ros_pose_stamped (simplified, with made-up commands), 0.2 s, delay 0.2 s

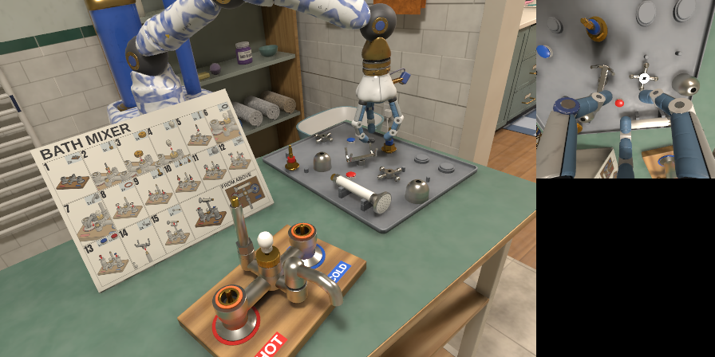R 552 354 117, 1 -1 -100, 81 -59 1, 44, tips 0 -30 146, 26 15 147, -26 15 147. Base. Camera 1071 -266 498, -74 43 -52, 56 81 -13
pose: {position: {x: 0.5516, y: 0.3542, z: 0.1170}, orientation: {x: 0.892, y: 0.452, z: 0.003, w: 0.005}}
gripper: {position: 0.0441}
thumb: {thumb_x: 0.0000, thumb_y: -0.0302, thumb_z: 0.1464}
index: {index_x: 0.0262, index_y: 0.0150, index_z: 0.1470}
middle: {middle_x: -0.0258, middle_y: 0.0149, middle_z: 0.1468}
base: {forward: 0.0000, left: 0.0000, turn_left: 0.000}

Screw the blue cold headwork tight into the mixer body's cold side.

pose: {position: {x: 0.5173, y: 0.4437, z: 0.1089}, orientation: {x: 0.760, y: 0.650, z: 0.005, w: 0.002}}
thumb: {thumb_x: 0.0000, thumb_y: -0.0303, thumb_z: 0.1464}
index: {index_x: 0.0266, index_y: 0.0153, index_z: 0.1470}
middle: {middle_x: -0.0259, middle_y: 0.0150, middle_z: 0.1468}
base: {forward: 0.0000, left: 0.0001, turn_left: 0.000}
